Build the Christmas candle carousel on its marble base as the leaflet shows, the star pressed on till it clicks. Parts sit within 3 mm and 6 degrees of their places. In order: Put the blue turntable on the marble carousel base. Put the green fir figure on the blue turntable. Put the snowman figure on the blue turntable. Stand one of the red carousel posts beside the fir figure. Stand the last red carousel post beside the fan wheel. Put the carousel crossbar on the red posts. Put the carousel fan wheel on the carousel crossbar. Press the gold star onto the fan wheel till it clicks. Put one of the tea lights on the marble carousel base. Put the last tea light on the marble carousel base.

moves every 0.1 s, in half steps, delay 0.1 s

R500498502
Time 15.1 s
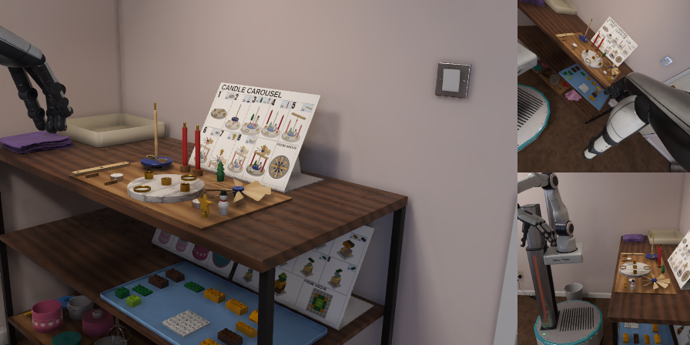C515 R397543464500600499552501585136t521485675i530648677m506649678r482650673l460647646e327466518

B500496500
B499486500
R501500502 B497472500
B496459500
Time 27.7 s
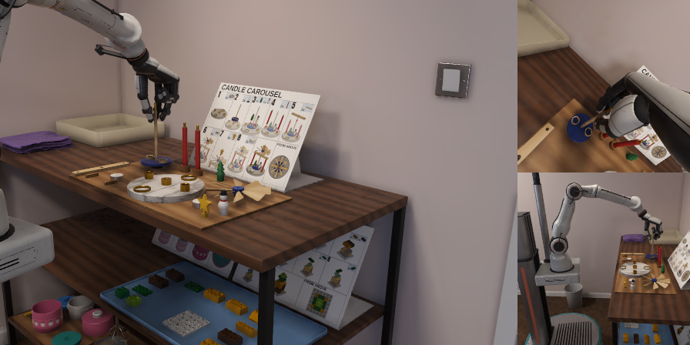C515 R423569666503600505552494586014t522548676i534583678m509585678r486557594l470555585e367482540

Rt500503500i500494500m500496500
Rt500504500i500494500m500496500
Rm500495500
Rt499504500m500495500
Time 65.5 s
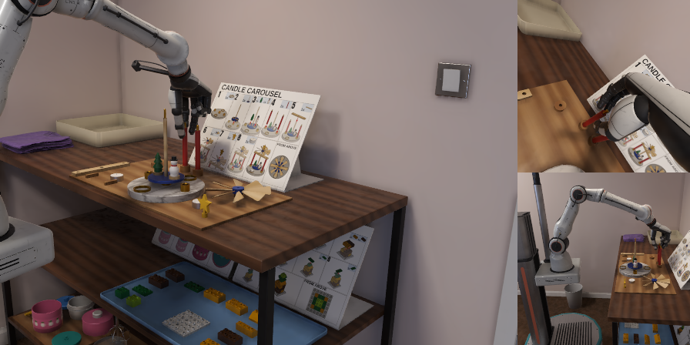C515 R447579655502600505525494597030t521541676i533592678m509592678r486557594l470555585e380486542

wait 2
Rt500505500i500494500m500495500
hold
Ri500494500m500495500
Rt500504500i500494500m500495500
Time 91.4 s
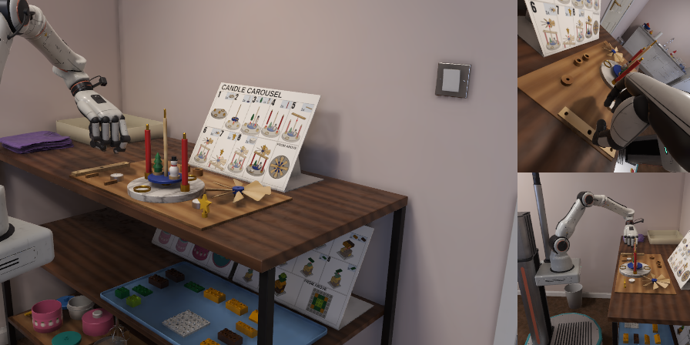C515 R389598650501600499581499442021t523537655i524596657m509562605r486557594l470555585e355498569

R472530506501514502500
R485516501501506502500
R496504499
R500498498501500502500
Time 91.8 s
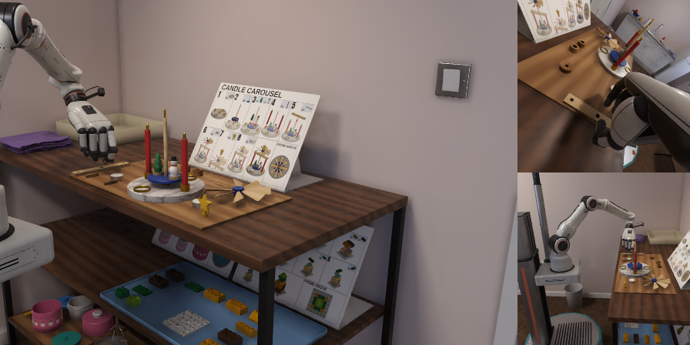C515 R382606652501600499573499432021t523537655i524596657m509562605r486557594l470555585e353504575

R503498497
hold
R502504499
R502516499501500502500
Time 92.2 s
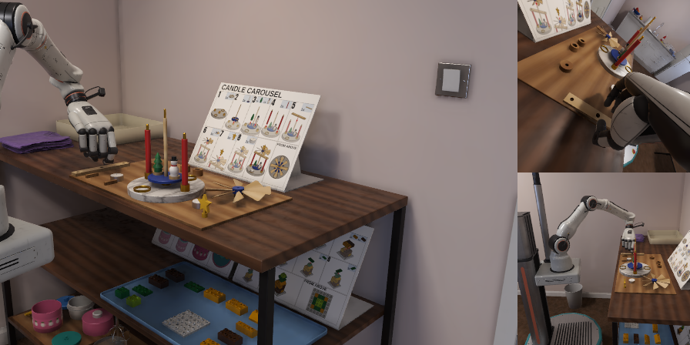C515 R382606652501600500573500432021t523537655i524596657m509562605r486557594l470555585e353504575

R503524497
R503522497
R500514498
hold
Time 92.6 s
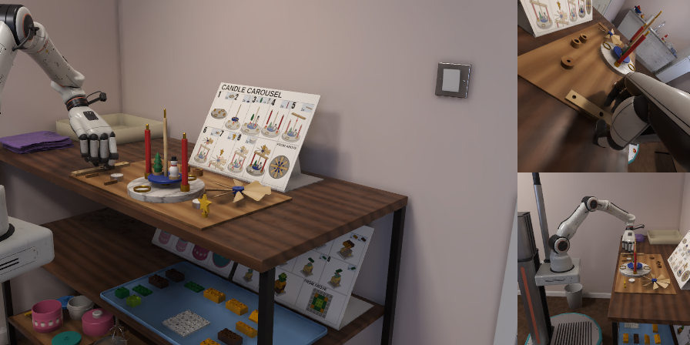C515 R382611652500600500573501432021t523537655i524596657m509562605r486557594l470555585e354505576

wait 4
R501498496
hold
hold
R501496496
hold
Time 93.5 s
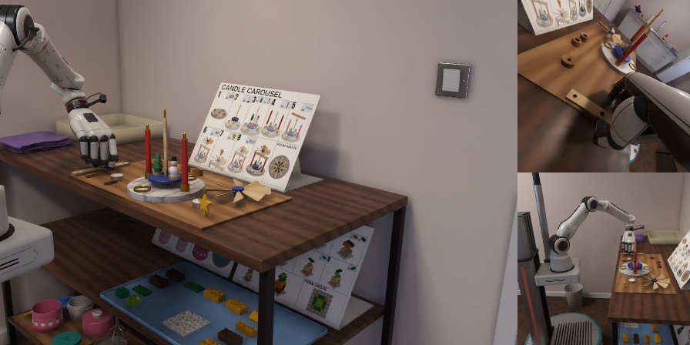C515 R382611652500600501573501432021t523537655i524596657m509562605r486557594l470555585e354505576

Rt501502500i501497500
Rt501504500i501495500
Rt501504500i501495500
Rt500504500i500495500
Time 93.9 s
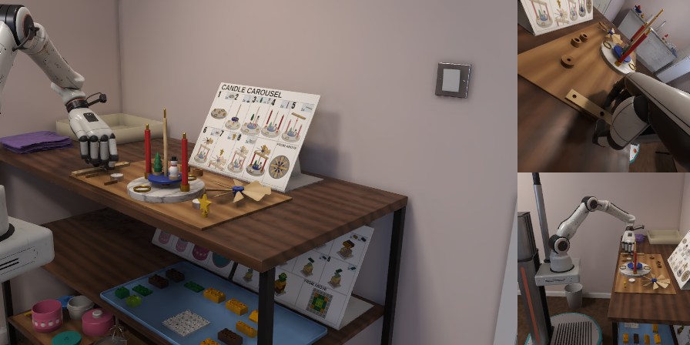C515 R382611652500600500573501432018t524538655i525594657m509562605r486557594l470555585e354505576

Ri500495500
Rt500502500i500495500
Rt500503500i501495500
Rt500503500i501495500
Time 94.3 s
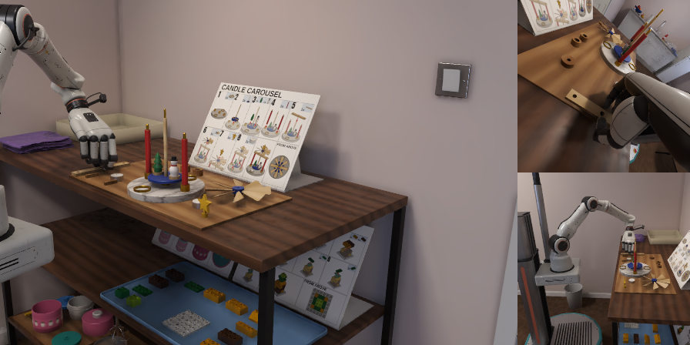C515 R382611652500600500573501432011t524542655i525588657m509562605r486557594l470555585e354505576

Rt500500499i501494500
Rt500501499i500498499
R500500498t500503498i500497497m500500497r500501497l500500498
Rm500500496r500500496l500500497
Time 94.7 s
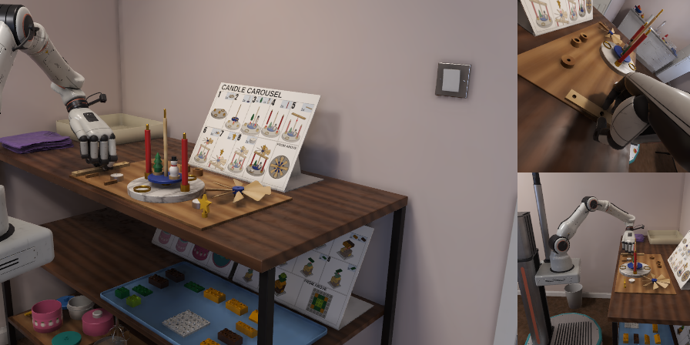C515 R382611652500600501573501432009t524542655i526584658m509562605r486557594l470555585e354505576

Rt501506499i501496499m500500495r500500496l501500496
Rt501506499i501495499m500500496r500500496l501501497
Rt501507498i501494498m500500496r500501496l501501497
R503498497m500500496r500501496l500501497
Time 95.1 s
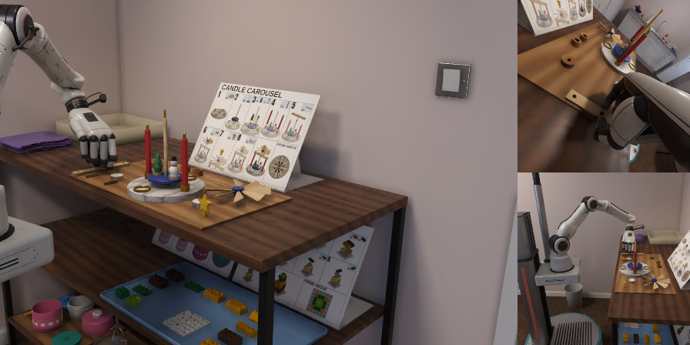C515 R382611652500600501573501432009t524543655i526584657m509562600r486557589l470556581e354505576

R503486497500496500500
R503468495500488500500t501509497i501493497m500501496r499501497l500501497
R509448486500478500500
R518438475500470500500t501510496i501491496m500501496r500501497l500501497
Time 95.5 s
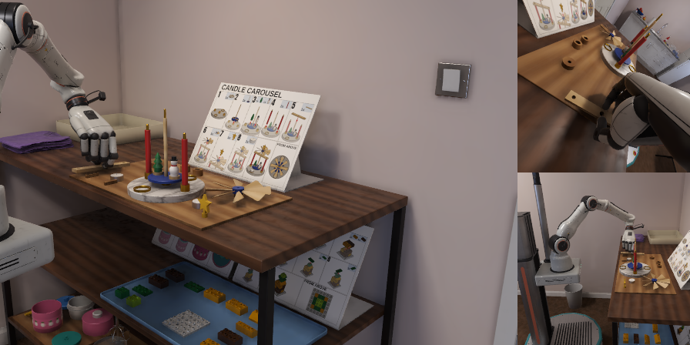C515 R383608652499600500576501435009t524544655i526584657m509562595r486558585l470557577e354503574

R528432468502466500500
R536428459500464500500t501511495i502490495m500500497r500501497l500501497
R544426451500466500500
R550426446500464500500m500501498r499502498l500501498
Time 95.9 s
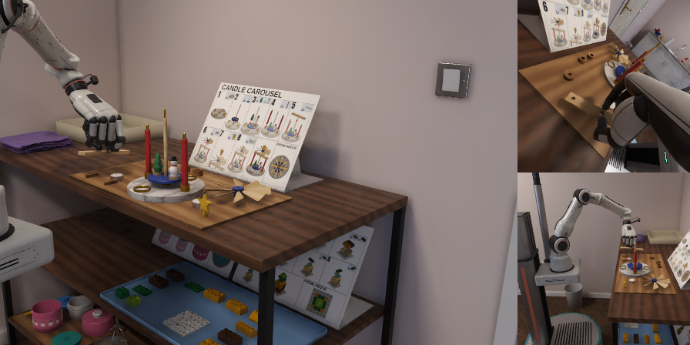C515 R388594645499600501590501456009t524544655i525585657m509563591r486559582l469558574e355491559

R555428441500464498500
R555430441500466498500
R560430438500466498500
R562434438500466500500t501511496r500501499
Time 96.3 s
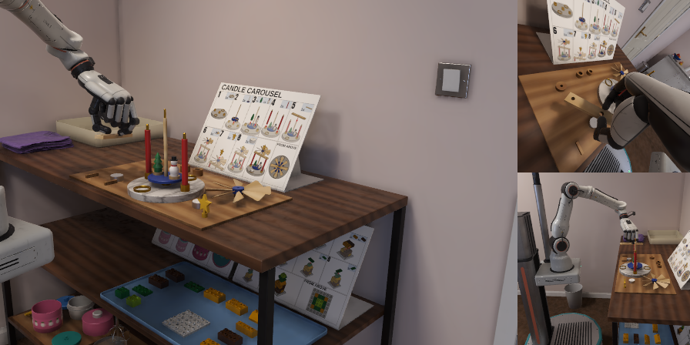C515 R400579633499600501599502483009t524544655i526585657m509564589r485561580l469559572e356480537

R564436439500464500500
R565436441500464498500
R567438444500464498500
R564442447500466498500
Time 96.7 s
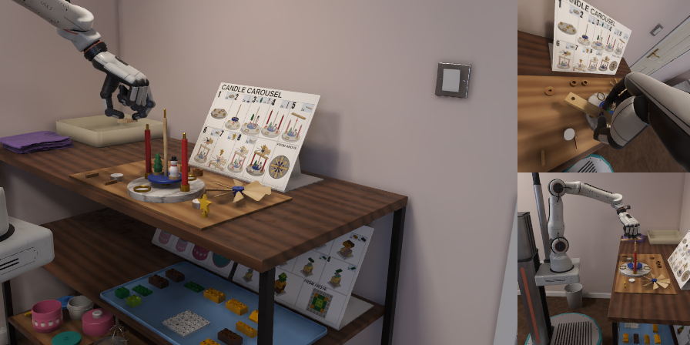C515 R414565621498600500599502511009t525544655i526585657m509564589r486561580l469559572e355476515

R562448453500466498500
R561452459500464498500
R557462466500464500500
R552470471500466500500
